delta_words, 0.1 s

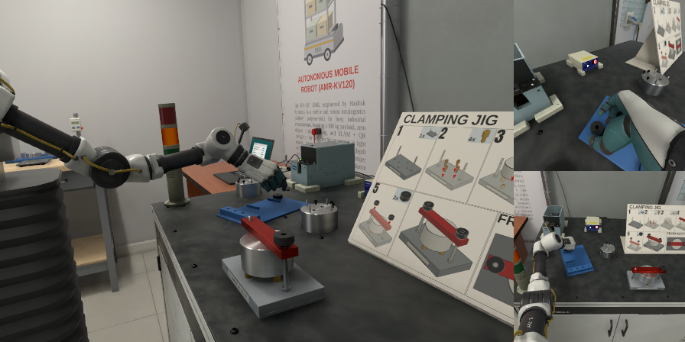R 42 253 1045, 34 82 46, 80 0 -59, 24, tips 15 20 124, 15 75 126, 6 43 74, -10 41 66, -21 39 60. Base. Camera 282, -1 19 98, 100 6 0

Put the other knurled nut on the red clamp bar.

R right 2 down 1 near 1 tipaway 0t500500500i500500500m500500500r500500500l500500500 B500500500
